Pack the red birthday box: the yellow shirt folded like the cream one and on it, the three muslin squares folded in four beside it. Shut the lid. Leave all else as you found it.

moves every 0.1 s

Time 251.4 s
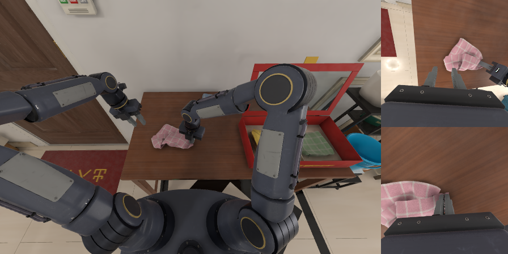C554 R504661344499600500593501462002e552550311 L444633351526597500597474501035e408546281 E500554

R499486500500498503500 L496499498
R499484500500498503500 L496498497
R498483501500499504500 L495498497
R498481501500498504500 L494499497
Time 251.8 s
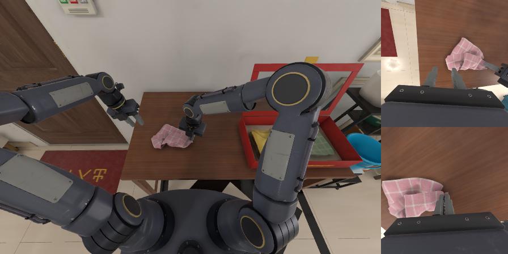C554 R503654344493600500593506464002e557547309 L442632350526597500597474501035e408546280 E500554

R497479501500498504500 L494499497
R497477502500498505500 L494498497
R496474502500497505500 L493498497
R495472503501497506500 L493498496500501501500
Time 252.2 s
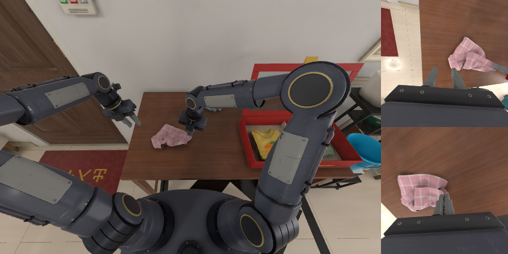C554 R501644346487599500594513468002e561545305 L439632349526597500597474501035e408545278 E500554

R493469503501497506500 L492497496
R493467503502497507500 L492497495
R491465504503498508500 L491497495
R488463505503498508500 L490497494
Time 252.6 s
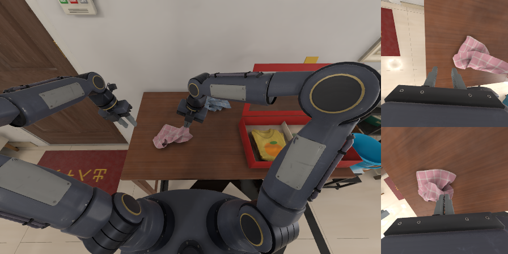C554 R498630348476597502593524472002e566542300 L435631347525597500597475501035e408544276 E500554

R486461506504497508500 L490497494
R484459507504497509500 L490497494
R484459507504497509500 L491497494
R483458508504497510500 L490496494
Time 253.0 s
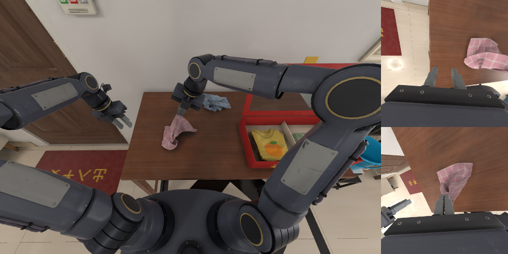C554 R490612351464593507590537478002e569540296 L431630345526597500597474501035e409543273 E500554

R484460507504497509500e506500499 L491497494
R487461507505497509500 L492497494
R488462507505497509500 L493497495
R490464505505498508500 L494497495
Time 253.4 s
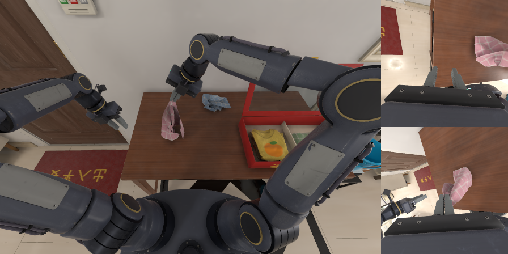C554 R485596354452587511586549485002e570540295 L427629343525597500597475501035e410542271 E500554

R491466504505498507500 L495498496
R492468504505498506500 L495498496
R493471504505498506500 L495498497
R494474503505498506500 L496498497
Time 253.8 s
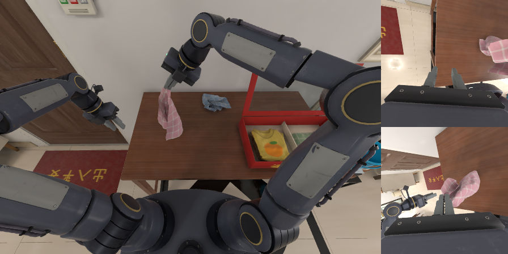C554 R481583356444581515581558491002e571540294 L425628342525597500597475501035e410542269 E500554

R495476503504498505500 L497498497
R496478503504498504500 L498498497
R496481502504499504500 L498499498
R497482501503499504500 L498499498
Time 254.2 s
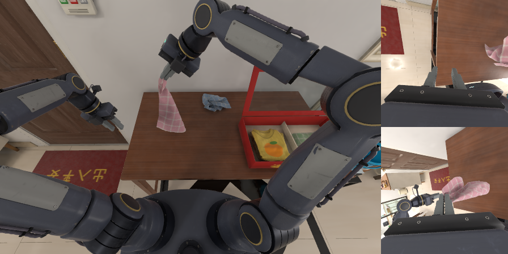C554 R479574358439577519578563496002e571539293 L423628341525597500597475501035e411541269 E500554

R498483501503499504500 L498499498
R498486501503499503500 L499499498
R499486501503499503500 L499499498
R499488500502499503500
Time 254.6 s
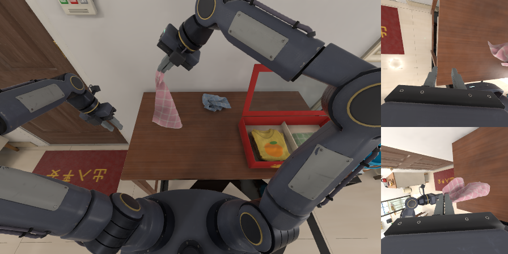C554 R478568359435573520575566500002e571539292 L423628341525597500597475501035e411541268 E500554

R500493500
hold
hold
hold
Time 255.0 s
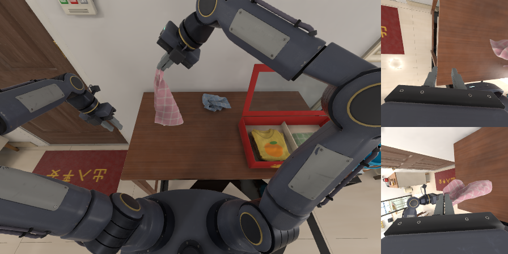C554 R478567359434573520574567500002e571539293 L423628341525597500597475501035e411541268 E500554

hold
hold
hold
hold
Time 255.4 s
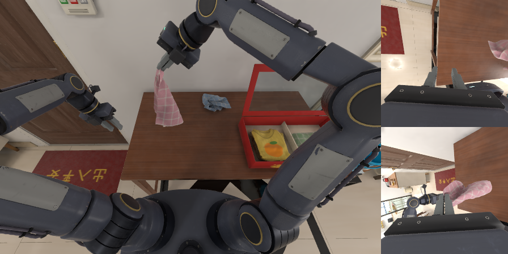C554 R478567359434573520574567500002e571539293 L423628341525597500597475501035e411541268 E500554

hold
hold
hold
hold
hold
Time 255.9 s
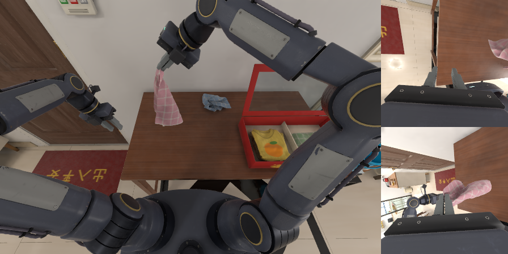C554 R478567359434573520574567500002e571539293 L423628341525597500597475501035e411541268 E500554

hold
hold
hold
hold
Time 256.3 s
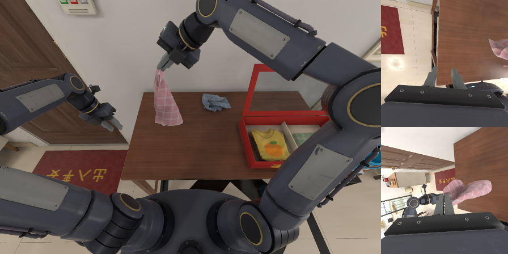C554 R478567359434573520574567500002e571539293 L423628341525597500597475501035e411541268 E500554

hold
hold
hold
hold
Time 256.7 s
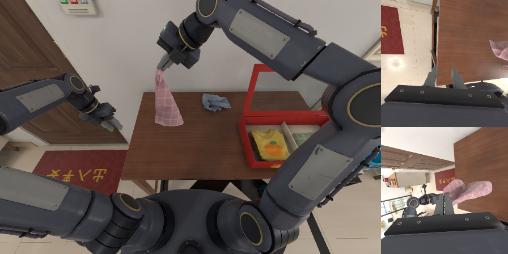C554 R478567359434573520574567500002e571539293 L423628341525597500597475501035e411541268 E500554

hold
hold
hold
R502499491
R503499484500499499500
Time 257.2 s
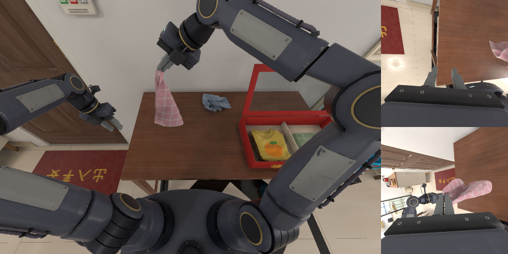C554 R478567357434573520574567500002e572539291 L423628341525597500597475501035e411541268 E500554

R504499480
R504499480500500498500
R505500480 L500499499
R505500480500500498500
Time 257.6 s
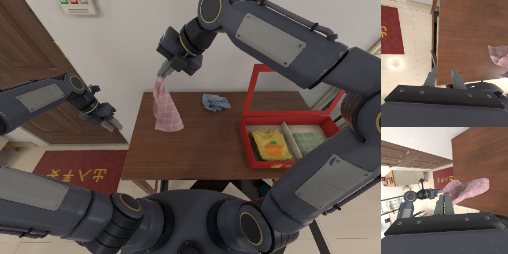C554 R480567349436574520576565500002e574537285 L423628341525597500597475501035e411541268 E500554

R505500479
R504500479500499498500 L501499499
R505500478
R505500477500500498500
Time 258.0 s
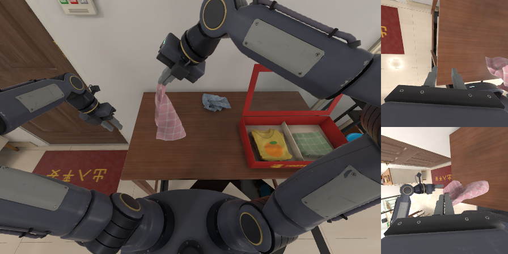C554 R481568340438576520577563501002e576535279 L423628341525597500597475501035e411541268 E500554

R505501477500500498500
R505501477500500497500
R505501477
R505502476500500497500
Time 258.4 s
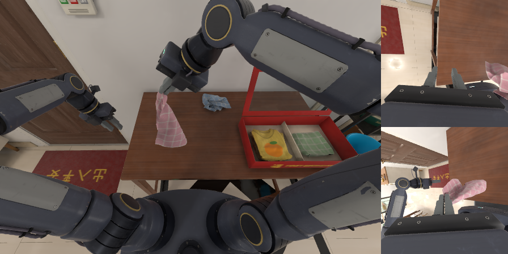C554 R483568330441578520580561501002e578534271 L423628341525597500597475501035e411541268 E500554

R505506477500499496500
R505511477499499496500
R505521479498498495500
R505530483498498494500
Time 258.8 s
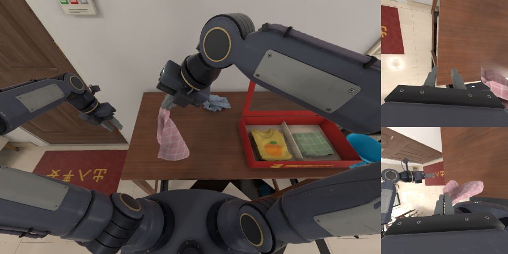C554 R485576322446582518584555501002e580534265 L423628341525597500597475501035e411541268 E500554

R503532494498499494500
R503531504499499493500
R502532513499499493500
R502531520499500493500
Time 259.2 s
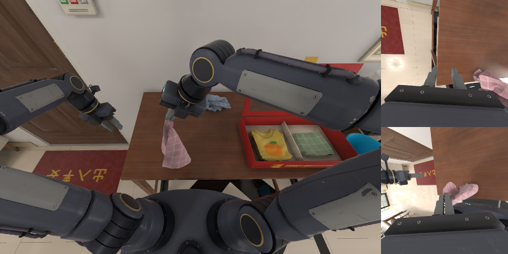C554 R486590325454588515589546501002e578534271 L423628341525597500597475501035e411541268 E500554

R502532526499500492500
R502532529499499492500e488507537
R502532529499499493500
R503532528500500493500
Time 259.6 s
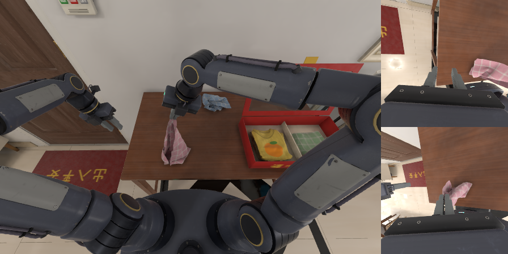C554 R486604338465593513593535501002e573536285 L423628341525597500597475501035e411541268 E500554

R502531527501500493500
R501529525501500494500
R502530526500500494500
R502530526500500494500
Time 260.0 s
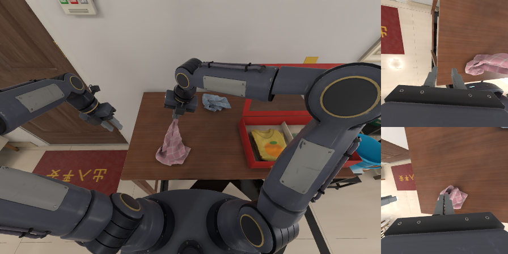C554 R487618349474596513597526502002e566541297 L423628341525597500597475501035e411541268 E500554

R502527525501500495500
R501526524501500495500
R502525524501501495500
R502525524501501495500
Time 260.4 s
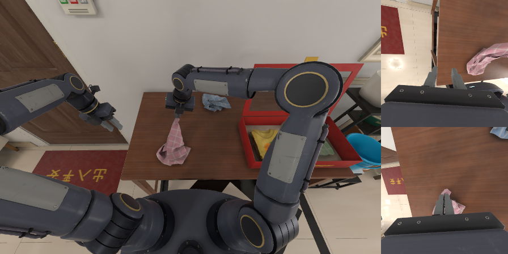C554 R487629360481597514598519501002e559546307 L423628341525597500597475501035e411541268 E500554

R502524523500500495500
R501522522500500496500
R501520521501500496500
R502519519501500496500
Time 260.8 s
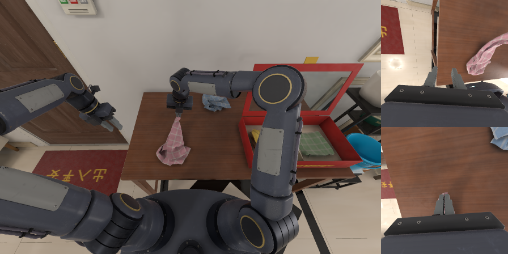C554 R487638369487598513599513501002e553553315 L423628341525597500597475501035e411541268 E500554

R502517518501500497500e491517516
R502516518500500497500
R502515517500500497500
R501514516501500497500
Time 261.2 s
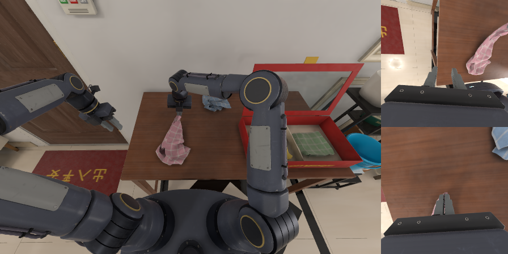C554 R488646378492599514600507501002e548560321 L423628341525597500597475501035e411541268 E500554

R502512514501500497500
R502511513500500497500
R501511513500500498500
R501511512500500498500
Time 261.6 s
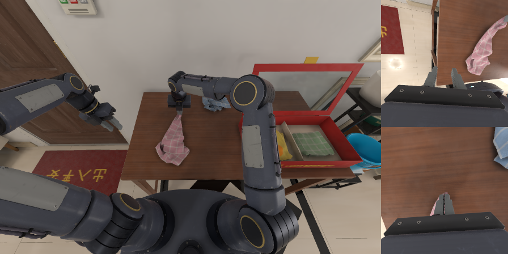C554 R488651384496599514600504501002e544565325 L423628341525597500597475501035e411541268 E500554

R502510511501500498500
R502509511501500498500
R501508510501500498500
R501507510
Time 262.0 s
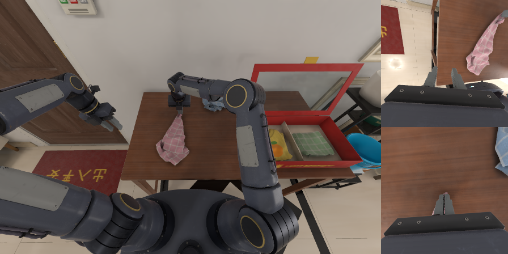C554 R488656389499599514600500501002e541570327 L423628341525597500597475501035e411541268 E500554

R502504505500500499500
R502501501
hold
hold
L507501498500500501495
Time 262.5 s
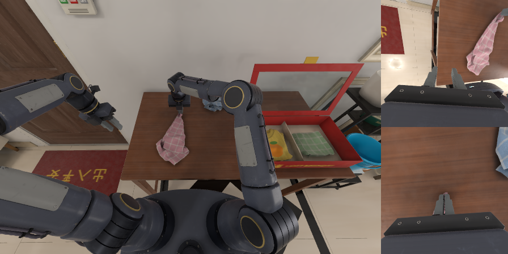C554 R488656390500599514600500501002e540572328 L423628341525597500597475501035e411541268 E500554

L514502497501501501500
L520503497501503502500
L523505497501503502500e498501503
L527507496500503503500
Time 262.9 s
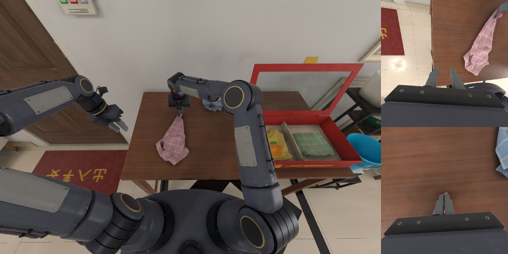C554 R488656390500599514600500501002e540572328 L430630340523597500597477497030e412541268 E500554

L529508496501504503500
L534510496501505504500
L538513495501505504500
L541514495501506504500
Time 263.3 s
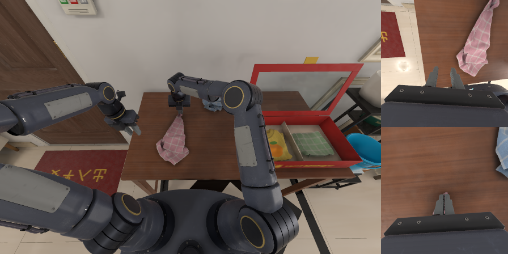C554 R488657390500599514600500501002e540572328 L442634339518598500598482492030e412541272 E500554

L541515495501506504500
L539515496501506505500
L537515496501507506500
L534515496501507506500
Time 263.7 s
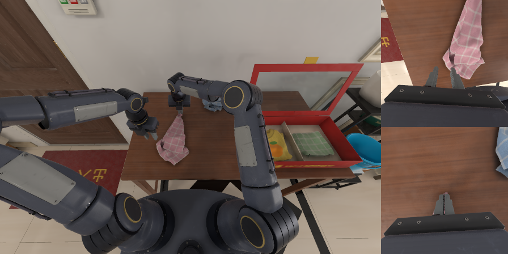C554 R488656390500599514600500501002e540572328 L461642337510600500598490481030e413544283 E500554

L530515496501507505500
L525513497501507504500e508510528
L522511498501506504500e509510525
L517509498500505503500
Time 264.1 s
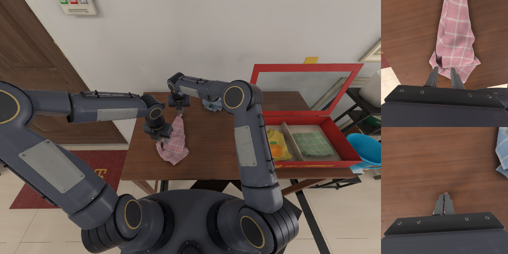C554 R488656390500599514600500501002e540572328 L472648336503600500596498472030e417548295 E500554

L515508498500504503500
L508504499
hold
L500499499
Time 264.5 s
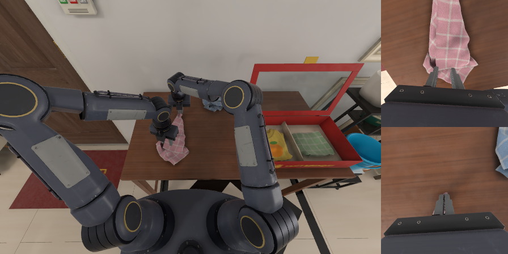C554 R488656390500599514600500501002e540572328 L475650336500600500595500468030e420549300 E500554

hold
L501500499
L501503499
L501507499
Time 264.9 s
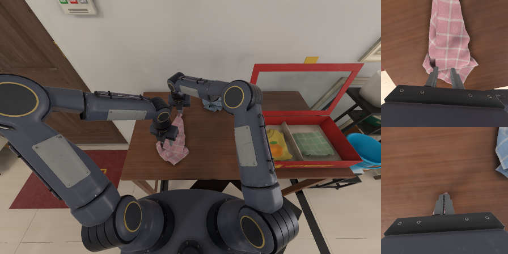C554 R488656390500599514600500501002e540572328 L475651336500600500595500468030e420549300 E500554

L501511499
L501514499
L500516498
L500515498
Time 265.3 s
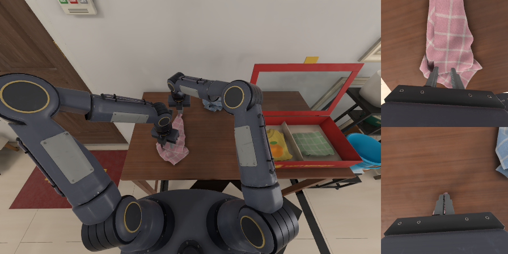C554 R488656390500599514600500501002e540572328 L476657335500600500595500468030e421551303 E500554

L500513498
L501508499
L501504499
hold
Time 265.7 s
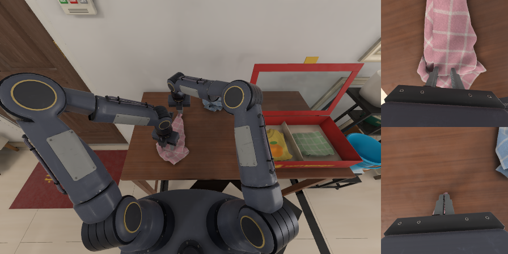C554 R488656390500599514600500501002e540572328 L476661335500600500595500468030e422553306 E500554

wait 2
L500500499
L500501499
hold
L501501499
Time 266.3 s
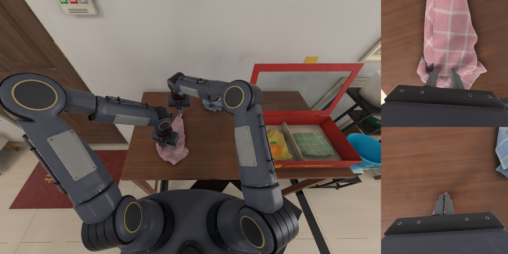C554 R488656390500599514600500501002e540572328 L475661335500600500595500468030e422553306 E500554

L501502499
L501502499
L501501499
L500501499
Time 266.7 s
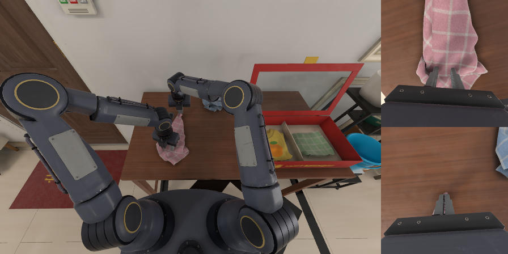C554 R488656390500599514600500501002e540572328 L476662335500600500595500468030e422554307 E500554

L500501499
hold
hold
L500501499500500500491
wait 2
L501502499500500499491
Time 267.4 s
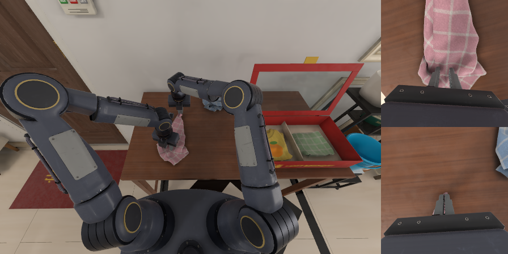C554 R488656390500599514600500501002e540572328 L475662335500600500595500468022e422554307 E500554

L501501499
L501501499500500500493
hold
L500501499499500500497
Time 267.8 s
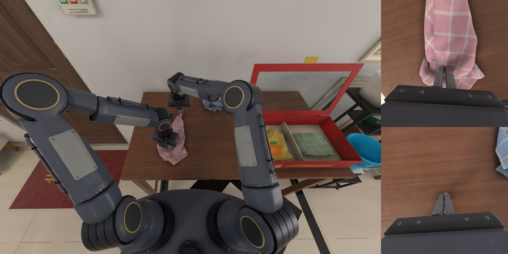C554 R488656390500599514600500501002e540572328 L476662335500600501595500468006e422553307 E500554

L500502499
L500502498500500500497
L500501498
hold
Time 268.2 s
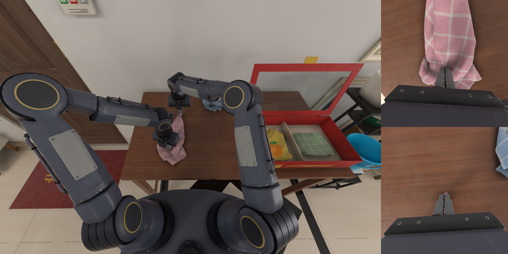C554 R488656390500599514600500501002e540572328 L476662335500600501595500468002e422553307 E500554

hold
hold
L500502499
hold
hold
L500501498
hold
hold
hold
L500502499
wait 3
R501497499 L500498498
R500494499 L500493498499499500500
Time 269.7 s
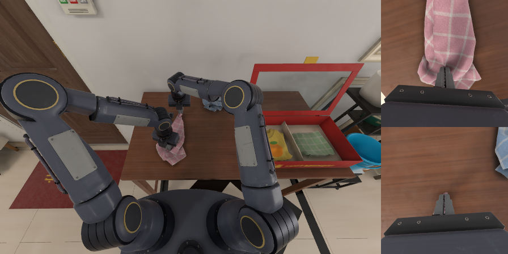C554 R489656390500599514600500501002e540572328 L476661335500600500595500468002e422553306 E500554

R500491498 L501490498500498500500
R500490498 L501488498500498500500
R500489497 L501486498500498500500
R500487497 L501484498500498500500
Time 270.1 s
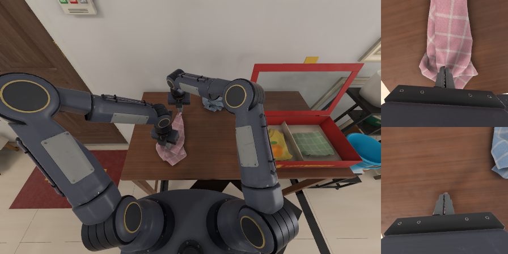C554 R488652389500599514600500501002e540570327 L476656335500600500596500471002e422551303 E500554

R499485497 L502481497500498500500
R499484497 L502479497500497501500
R499481496 L502476496499495501500
R499478495 L503474495499494500500
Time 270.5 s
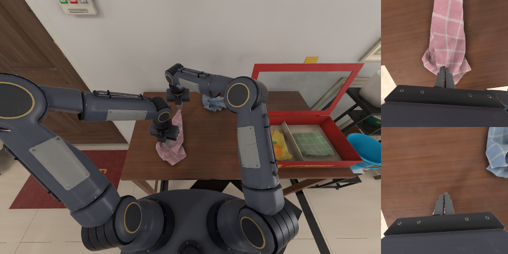C554 R488644388500599514600500501002e540567325 L476647333500600499597500477002e422547298 E500554

R498474495 L504471495500493500500
R498472494 L504468494500491500500
R498468494 L506465492500490500500
R497467494 L506464491500490500500
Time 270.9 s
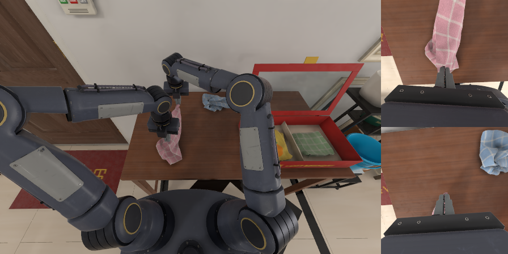C554 R487634386500599514600500501002e540562322 L478635331500600500599500488002e422542288 E500554

R497465493 L506464491500491500500e500492482
R497465493 L505463491500491500500
R497465493501501500500e499493494 L503464492500494500500
R496465493 L502463492499497500500
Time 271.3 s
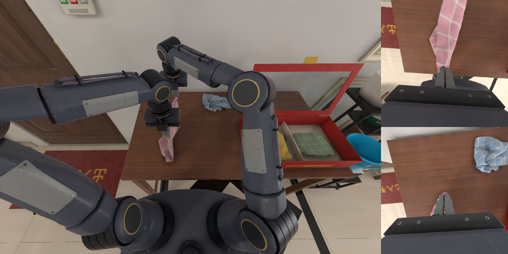C554 R485617383500599515600500501002e540558319 L480618328500600500600500500002e423538279 E500554

R495466493502500500500 L502466492
R495467493 L501467493
R496470493502500500500 L501470493
R496473493502500500500 L501472494
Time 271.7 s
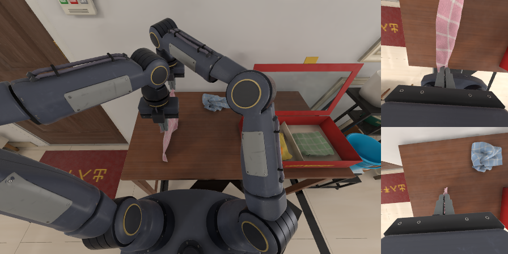C554 R483604381500598517600500501002e538555315 L480604325500600499600500501002e423536273 E500554

R496475494502500500500 L501475494
R497476495502500500500 L501477495
R497479495 L501480495
R497481495501500500500 L501482496
